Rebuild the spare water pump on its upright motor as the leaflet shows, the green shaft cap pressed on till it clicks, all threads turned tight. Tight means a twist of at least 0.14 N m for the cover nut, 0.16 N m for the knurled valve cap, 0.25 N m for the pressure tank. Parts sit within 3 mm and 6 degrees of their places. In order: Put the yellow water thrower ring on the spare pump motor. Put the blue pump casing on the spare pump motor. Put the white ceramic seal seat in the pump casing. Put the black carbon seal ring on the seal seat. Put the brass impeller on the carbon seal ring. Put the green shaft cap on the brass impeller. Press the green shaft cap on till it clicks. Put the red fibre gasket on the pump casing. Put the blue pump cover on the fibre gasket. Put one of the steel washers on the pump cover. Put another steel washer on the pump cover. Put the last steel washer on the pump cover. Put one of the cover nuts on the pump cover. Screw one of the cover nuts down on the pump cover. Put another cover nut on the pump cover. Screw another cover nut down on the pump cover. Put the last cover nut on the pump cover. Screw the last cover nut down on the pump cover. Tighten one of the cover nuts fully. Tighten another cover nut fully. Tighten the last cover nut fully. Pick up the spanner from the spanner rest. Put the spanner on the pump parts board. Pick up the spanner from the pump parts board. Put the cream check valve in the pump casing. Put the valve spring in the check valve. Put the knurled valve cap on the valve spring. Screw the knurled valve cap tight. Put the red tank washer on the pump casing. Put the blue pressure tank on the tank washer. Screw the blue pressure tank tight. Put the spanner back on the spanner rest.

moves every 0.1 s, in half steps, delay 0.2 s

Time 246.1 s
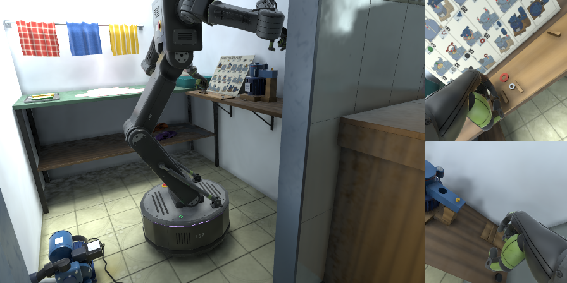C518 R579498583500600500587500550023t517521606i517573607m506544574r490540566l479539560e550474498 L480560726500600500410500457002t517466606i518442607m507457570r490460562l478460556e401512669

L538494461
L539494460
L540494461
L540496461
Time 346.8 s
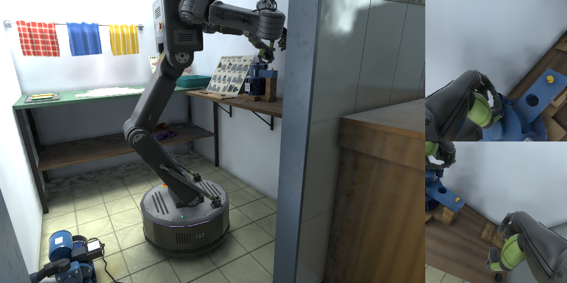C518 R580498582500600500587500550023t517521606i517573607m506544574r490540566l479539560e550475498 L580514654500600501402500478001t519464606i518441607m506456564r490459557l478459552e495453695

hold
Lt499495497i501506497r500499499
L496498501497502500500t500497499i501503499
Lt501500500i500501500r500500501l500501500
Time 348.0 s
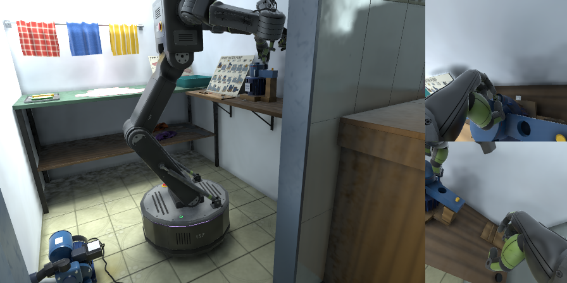C518 R579498582500600500587500550023t517521606i517573607m506544574r490540566l479539560e550475498 L579515654500600500475500403008t518470606i518436607m506456566r490459559l478460553e511455675

L495502497501408501500i501505500
L494498500501444501500t500500499i500500499m500500501r500500501
L494498503500488500500t501497498i501503498m500500498r500499498l500500499
L496498504501536499500t501495496i501505496m500500497r500500497l500500497
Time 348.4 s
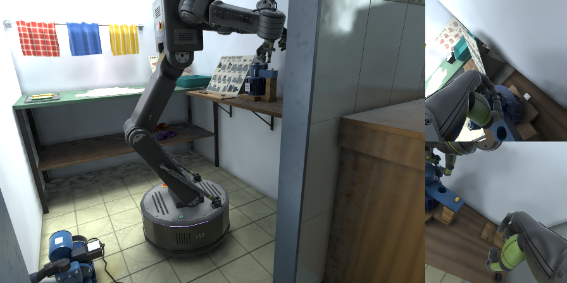C518 R580498582500600500587500550023t517521606i517573607m506544574r490540566l479539560e550474498 L580515653499600500537500407003t517467607i518439608m506457574r490460566l479461559e518459657

L497498505501572499500t501494497i501506497m500500497l501500497
L497496505500594500500t501492497i501506498m500500497r500500497
L498496504500608500500i501506498m500500497r500500497l501499498e457478590
L498496504499616501500m500500497l500500498
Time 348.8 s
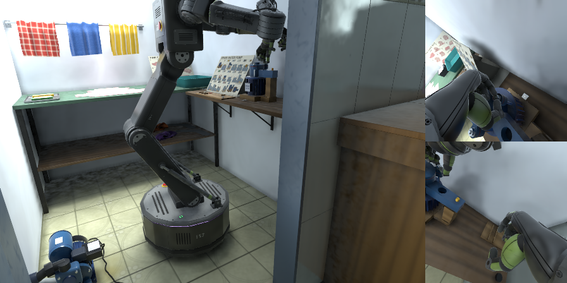C518 R579498582500600500587500550023t517521606i517573607m506544574r490540566l479539560e550474498 L579515653500600501494501400002t518466606i519441607m506457571r491460563l479461556e513458670

L498496504499620501500i501506498m500500497r500500497l500500498e440478592
L500498503499620499500i501506497m500500497l500500498
L499498501497618500500t500493496m500500497r499500497l500499498
L499496501499594499500t499497499i500503499m500500499r500500499l500500499e450494552
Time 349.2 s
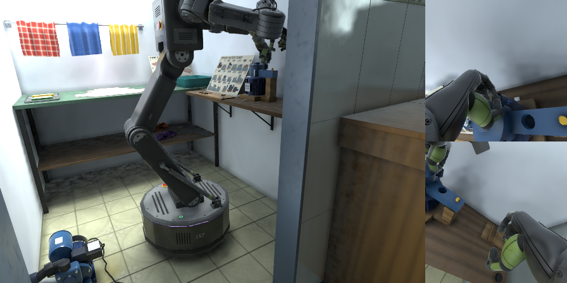C518 R579498582500600500587500550023t517521606i517573607m506544574r490540566l479539560e550475498 L580515654500600501420500440001t519465606i519442607m506457567r491460560l479460554e501454689

L499496501499550499500t500501500i500501500m500500502r500500501l500500501
L497496500499492499500t500503501i500499500
L496498498499432499500t500505500i500497499
L497498497500396500500r500500501
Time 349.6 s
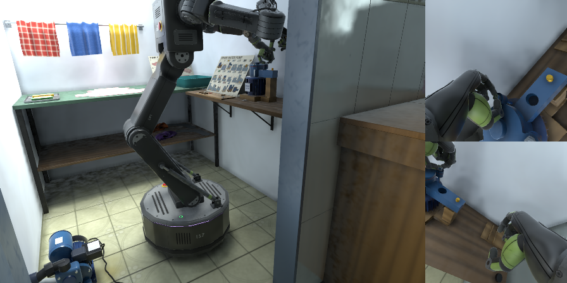C518 R580498582500600500587500550023t517521606i517573607m506544574r490540566l479539560e550474498 L580515654500600500404500473002t519466606i518441608m506457567r491460560l479460554e495453695

L497498497500382500500t500502500e568508420
L497498497501380499500i500498500m500500501r500500501l500501501
L497498497503380500500t500501500m500500503r500500502l500500502
L497500497501386501500t499495500i500504501m500500506r499500506l500501505e554522395
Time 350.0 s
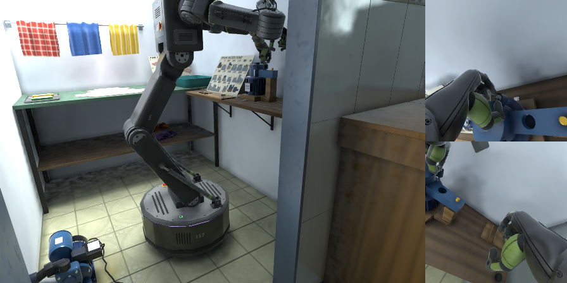C518 R580498582500600500587500550023t517521606i517573607m506544574r490540566l479539560e550474498 L580514654501600500454500411007t518469606i518438607m506457568r491460561l479460554e508455680

L497498497500394500500i500504501
L495498497500408500500t499497500
L493500501501444501500t500500499i500500499r500499500
L494498503500486500500t501498498i501502498m500500498r500499498l501500498
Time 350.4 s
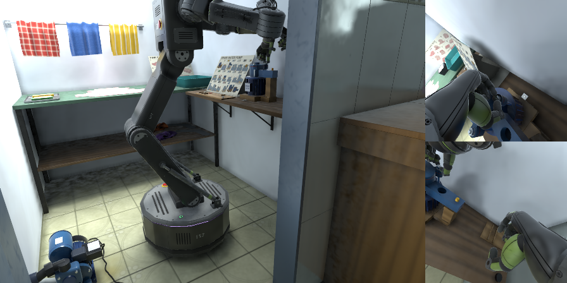C518 R580498582500600500587500550023t517521606i517573607m506544574r490540566l479539560e549474498 L580515653500600500530500404003t517467607i518440608m506457574r490460566l478461559e517459660

L496498504500536500500t501495497i501505497m500500497r500500497
L497498505500574500500t500497499i500502499m500500497r500500497l501499497e481486568
L498496504500594500500t500497499i500503499m500500497r500500497l501500497
L496498504500608500500t500496499m500500497r500500497
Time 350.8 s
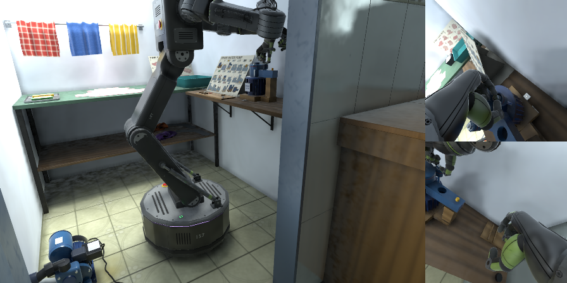C518 R580498582500600500587500550023t517521606i517573607m506544574r490540566l479539560e550474498 L580515653500600500512500401003t518467606i519441607m506457571r490460563l479461557e515458665

L498496504500616500500t500495498i500503499m500500497r500500497l500500498e444476596
L498498504499618501500t500494498i500504499m500500497r500500497l500500498
L500498503499620501500t500494497i501504498m500500497l500500498e436484584
L499498501499620499500t500494497i501505498m500500497r500499497l500499498
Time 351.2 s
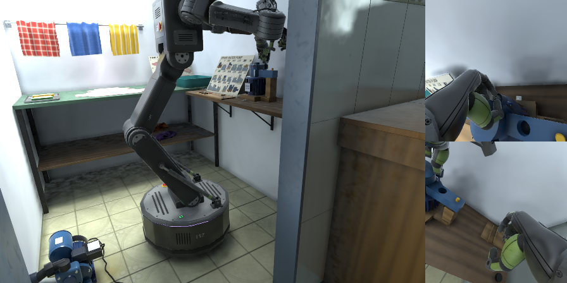C518 R579498582500600500587500550023t517521606i517573607m506544574r490540566l479539560e550474498 L580515654499600500436500423002t518466606i518442607m506457568r490460560l479461554e505454684

L497496503499594499500t500494497m500500497
L499496501499548499500t500493497i501506497m500499498l500499499
L497496500i501507497m500499498r500499499l500499499
Lm500499499r500499499l500499499
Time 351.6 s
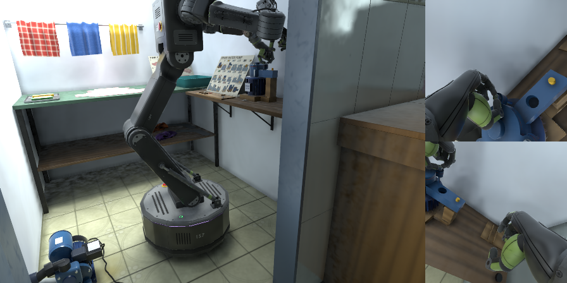C518 R580498582500600500587500550023t517521606i517573607m506544574r490540566l479539560e550475498 L580515654500600501403500477001t518465605i519442607m507456564r490459557l478460552e495453695

Lt500496498i501505498m500499499l500499499
Lt500498499i501503499
L497498500499504499500t500500499i500500499m500500501r500501501l500501501
L496498501500478500500t500502500i500498499m500501501l500501501
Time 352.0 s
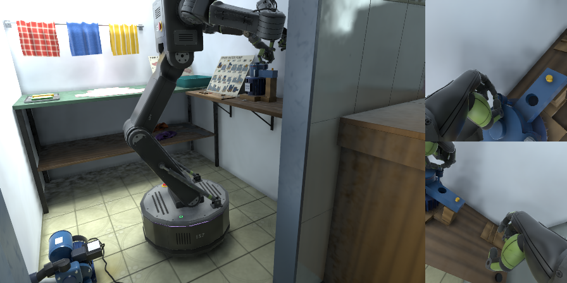C518 R580498582500600500587500550023t517521606i517573607m506544574r490540566l479539560e550475498 L580515654500600500402500478002t518465606i518441608m506455563r490458557l478458551e494454695

L496498501500430500500t500504500i499496499e539496463
L497498497500396500500t500504501i499496500
L499496496501384499500t500503500
L497498497501380499500m500501504r500500502l500500502e567516410
